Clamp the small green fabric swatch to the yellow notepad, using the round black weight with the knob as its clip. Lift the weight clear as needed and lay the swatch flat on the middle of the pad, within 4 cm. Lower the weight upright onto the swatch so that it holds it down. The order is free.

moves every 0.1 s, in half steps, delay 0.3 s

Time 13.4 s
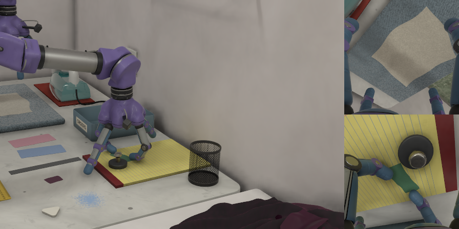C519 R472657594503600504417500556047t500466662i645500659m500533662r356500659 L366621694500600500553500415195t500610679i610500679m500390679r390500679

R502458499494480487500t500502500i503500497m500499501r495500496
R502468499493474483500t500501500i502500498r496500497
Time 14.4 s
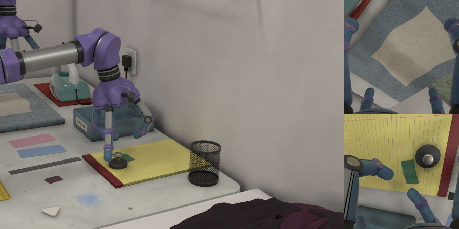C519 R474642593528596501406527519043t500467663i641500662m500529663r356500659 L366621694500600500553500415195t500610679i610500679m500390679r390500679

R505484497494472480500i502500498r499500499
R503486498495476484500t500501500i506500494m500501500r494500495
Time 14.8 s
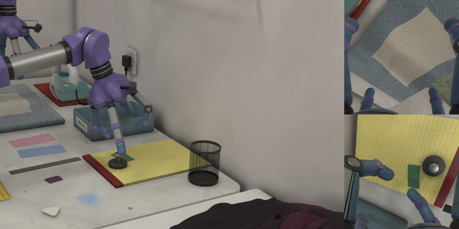C519 R476638593542591503409542498041t500468663i639500663m500529663r359500662 L366621694500600500553500415195t500610679i610500679m500390679r390500679

Rt500502500i505500496m500501500r498500498
Ri504500497m500501501
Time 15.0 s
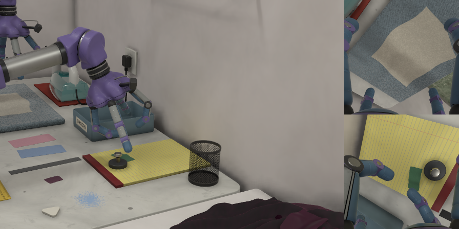C519 R476636593545589505412546491041t500468663i640500663m500529662r356500659 L366621694500600500553500415195t500610679i610500679m500390679r390500679

R501500502
hold
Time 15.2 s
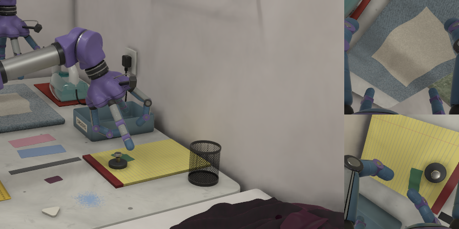C519 R476636593547588505412547490041t500468662i643500660m500529662r356500659 L366621694500600500553500415195t500610679i610500679m500390679r390500679

Rt500499502i500500499m500502502r501500501
Rt500488508i493500505m500514509r508500506
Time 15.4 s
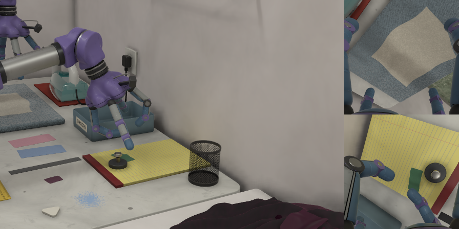C519 R476636593547588505412547490040t500470663i645500659m500529663r354500658 L366621694500600500553500415195t500610679i610500679m500390679r390500679

Rt500462520i482500513m500538520r520500515
Rt500433516i476500516m500556518r530500518
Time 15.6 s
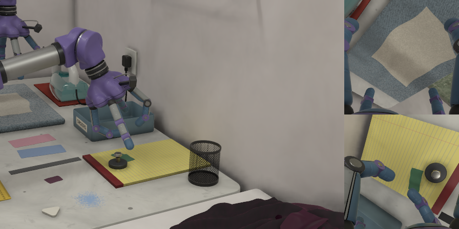C519 R476636593547588505412547490040t500470663i645500658m500530663r354500657 L366621694500600500553500415195t500610679i610500679m500390679r390500679

Rt500442508i480500512m500562507r522500513
Rt500466499i480500510m500537500r516500508
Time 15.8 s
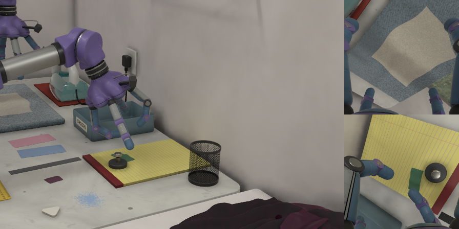C519 R476636593547588505412547490067t500456673i639500663m500543673r362500663 L366621694500600500553500415195t500610679i610500679m500390679r390500679

Rt500482496i486500506m500521496r510500504
Rt500489497i491500504m500513497
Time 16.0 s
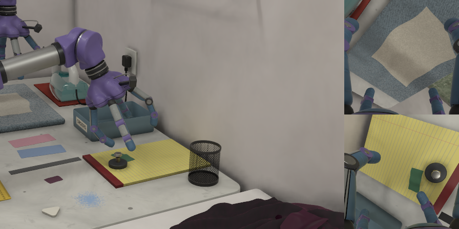C519 R476636593547588505412547490154t500409683i623500673m500583684r380500675 L366621694500600500553500415195t500610679i610500679m500390679r390500679

Rt500491497
Rt500497499m500506498
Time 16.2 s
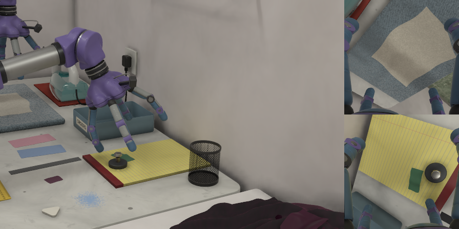C519 R476636593547588505412547490183t500398681i614500677m500600682r386500677 L366621694500600500553500415195t500610679i610500679m500390679r390500679

Rt500513500i489500500m500490499r511500500
R502504499i488500500r512500500
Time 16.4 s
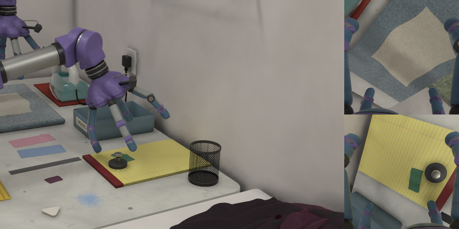C519 R476636593547588505412547490195t500391679i610500679m500608680r390500679 L366621694500600500553500415195t500610679i610500679m500390679r390500679

R503506501t500512500i489500500m500489500r511500500
R503508501t500506500i489500500m500489500r511500500
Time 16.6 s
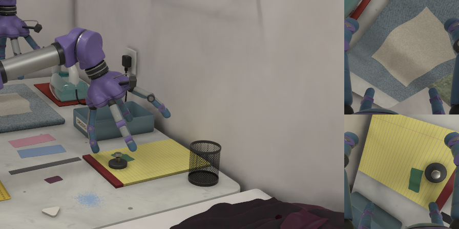C519 R476636593547588505412547490194t500393679i608500679m500607679r393500679 L366621694500600500553500415195t500610679i610500679m500390679r390500679

R501508502t500505500i489500500m500489500r511500500
R502508499t500504500i489500500m500489500r511500500
